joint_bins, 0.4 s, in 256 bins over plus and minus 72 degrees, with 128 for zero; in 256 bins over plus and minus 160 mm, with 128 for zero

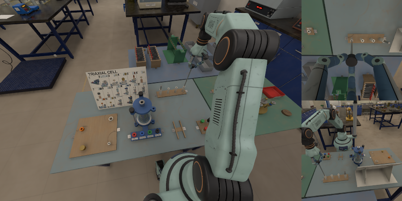R joints 18 38 59 2 77 -79, 587 -188 280, 0 0 -100, 49 87 0, 23, tips 0 -20 146, 16 9 146, -18 10 146. Torso joints 305. Base. Camera 41 198 718, 56 -9 -82, -16 -99 0

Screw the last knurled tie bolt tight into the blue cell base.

122 112 146 127 126 134 15 128 128 128 128 128 128 128 128 128 128 128 128 128
